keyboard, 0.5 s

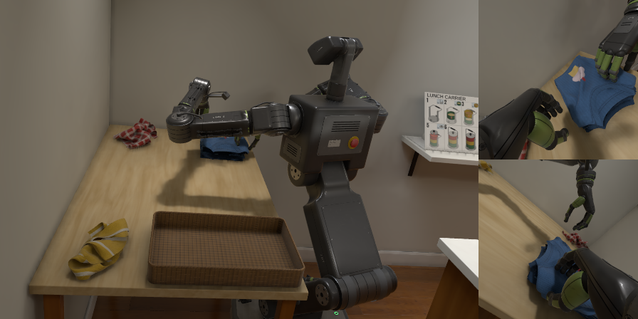R 111 662 1805, -30 95 -6, -94 -31 -16, 45, tips 15 17 124, 21 76 125, 4 77 125, -12 77 121, -28 79 109. L -84 579 1747, 0 100 0, -1 0 -100, 31, tips 15 -24 124, 21 -70 125, 4 -70 125, -13 -70 122, -28 -72 109. Base. Camera 722, 5 38 93, 99 -13 0

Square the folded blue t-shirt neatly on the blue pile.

R> d3 f6 k1 j4 L> x1
